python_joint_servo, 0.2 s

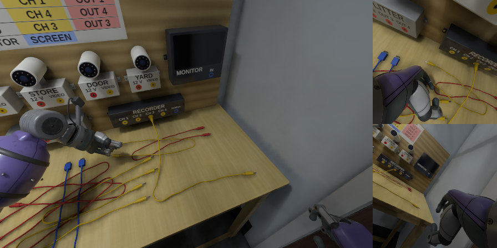R joints -31 6 34 142 80 -26 -51, 287 -300 81, 57 5 -82, 82 7 57, 18, tips 17 24 106, 17 70 108, 6 43 75, -10 40 66. L joints 49 44 -14 103 62 -85 96, 521 221 89, 7 -83 -56, -45 -53 72, 13, tips 17 -27 106, 17 -67 108, 6 -44 74, -10 -40 66. Torso joints 408. Base. Head 0 43. Camera 177 0 514, 74 0 -68, 0 -100 0
right.servo_j([-0.540, 0.109, 0.599, 2.474, 1.398, -0.460, -0.896])
right.gripper.move(0.018)
right.move_thumb(0.017, 0.024, 0.106)
right.move_index(0.017, 0.070, 0.108)
right.move_middle(0.006, 0.043, 0.075)
right.move_ring(-0.010, 0.040, 0.066)
left.servo_j([0.857, 0.766, -0.236, 1.798, 1.076, -1.475, 1.672])
left.gripper.move(0.013)
left.move_thumb(0.017, -0.027, 0.106)
left.move_index(0.017, -0.067, 0.108)
left.move_middle(0.006, -0.044, 0.074)
left.move_ring(-0.010, -0.040, 0.066)
torso.move(0.408)
base.move(0.000, 0.000, 0.000)
head.move(-0.001, 0.742)

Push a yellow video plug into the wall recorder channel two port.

right.move_thumb(0.017, 0.023, 0.106)
right.move_index(0.016, 0.070, 0.108)
right.move_middle(0.006, 0.044, 0.075)
right.move_ring(-0.010, 0.039, 0.066)
left.servo_j([0.834, 0.779, -0.321, 1.932, 0.876, -1.421, 1.648])
left.move_thumb(0.017, -0.027, 0.107)
left.move_ring(-0.010, -0.041, 0.065)
